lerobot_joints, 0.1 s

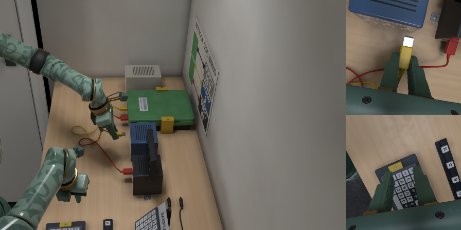R joints 52 58 -72 126 90 -86 16, 352 -194 149, 7 25 -97, 96 -28 0, 29. L joints 50 20 -62 93 66 -105 85, 511 81 128, 35 -4 -94, -10 -99 1, 14. Torso joints 415. Base. Camera 398 -927 1064, 23 74 -64, 97 -23 8
{"right_j1.pos": 52.3, "right_j2.pos": 58.4, "right_j3.pos": -72.1, "right_j4.pos": 125.6, "right_j5.pos": 90.3, "right_j6.pos": -86.4, "right_j7.pos": 15.7, "right_grip.pos": 26, "left_j1.pos": 49.8, "left_j2.pos": 20.0, "left_j3.pos": -61.8, "left_j4.pos": 92.9, "left_j5.pos": 66.1, "left_j6.pos": -104.8, "left_j7.pos": 85.2, "left_grip.pos": 13, "t1.pos": 414.6, "forward.pos": 0.0, "left.pos": 0.0, "turn_left.pos": 0.0}

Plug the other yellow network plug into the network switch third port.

{"right_j1.pos": 52.5, "right_j2.pos": 58.3, "right_j3.pos": -72.2, "right_j4.pos": 125.3, "right_j5.pos": 90.9, "right_j6.pos": -86.6, "right_j7.pos": 15.5, "right_grip.pos": 26, "left_j1.pos": 49.8, "left_j2.pos": 20.0, "left_j3.pos": -61.8, "left_j4.pos": 92.9, "left_j5.pos": 66.1, "left_j6.pos": -104.8, "left_j7.pos": 85.2, "left_grip.pos": 0, "t1.pos": 414.6, "forward.pos": 0.1, "left.pos": 0.0, "turn_left.pos": 0.0}
